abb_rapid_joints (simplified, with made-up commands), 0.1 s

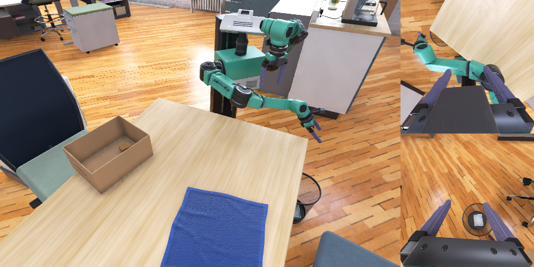R joints 84 -13 -104 70 68 -37 -134, 489 292 697, 29 61 -74, 80 -58 -16, 80. L joints 147 5 -102 71 145 -104 67, 390 -25 1019, 0 0 -100, 0 -100 0, 80. Torso joints 527. Camera 1165 -629 1551, -70 25 -67, 33 94 0
T_ROB_R: MoveAbsJ [84.2,-12.9,-104.5,69.5,67.6,-36.9,-134.4], v10, fine, tool0;
T_ROB_R: g_MoveTo 79.7;
T_ROB_L: MoveAbsJ [146.8,5.3,-101.5,70.6,145.3,-104.1,66.6], v10, fine, tool0;
T_ROB_L: g_MoveTo 80.0;
Set_torso [527.4];

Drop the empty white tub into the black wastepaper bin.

T_ROB_R: MoveAbsJ [86.9,-12.0,-102.1,71.6,69.9,-39.5,-135.2], v200, fine, tool0;
